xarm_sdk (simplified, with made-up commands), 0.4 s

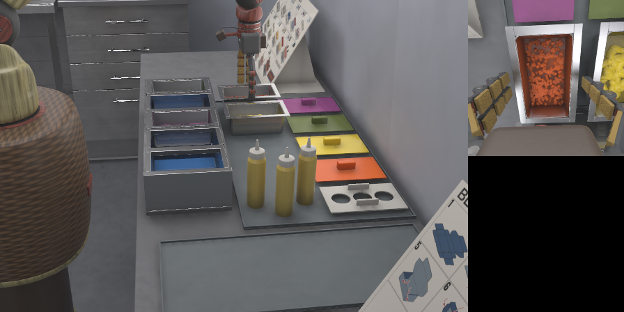R 610 455 72, 1 0 -100, 5 -100 0, 118. Base. Camera 424 -1225 749, 8 88 -47, 100 -8 1
arm.set_servo_cartesian([609.7, 454.9, 71.6, -179.8, -0.5, 2.6])
arm.set_gripper_position(763)
base.move(0.0, 0.0, 0.0)

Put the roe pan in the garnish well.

arm.set_servo_cartesian([609.6, 453.8, 71.6, -179.8, -0.5, 2.6])
arm.set_gripper_position(621)
base.move(0.0, -0.1, 0.0)
